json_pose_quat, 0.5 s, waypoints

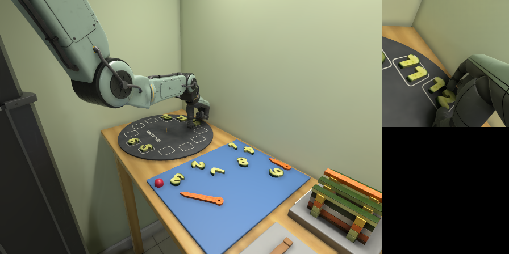R 173 618 867, 0 2 -100, 20 98 2, 23, tips 22 27 129, 22 85 130, 8 53 80, -14 50 72. Base. Camera 415 -185 1270, -28 85 -44, 95 32 0
{"arm": {"position": [0.173, 0.618, 0.867], "rotation": [0.001, 0.101, 0.995, 0.011], "gripper": 0.023, "thumb": [0.022, 0.027, 0.129], "index": [0.022, 0.085, 0.130], "middle": [0.008, 0.053, 0.080], "ring": [-0.014, 0.050, 0.072]}, "base": [0.000, 0.000, 0.000]}

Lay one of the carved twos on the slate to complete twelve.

{"arm": {"position": [0.172, 0.617, 0.867], "rotation": [0.001, 0.101, 0.995, 0.010], "gripper": 0.026, "thumb": [0.022, 0.025, 0.128], "index": [0.022, 0.087, 0.130], "middle": [0.008, 0.053, 0.081], "ring": [-0.014, 0.050, 0.073]}}
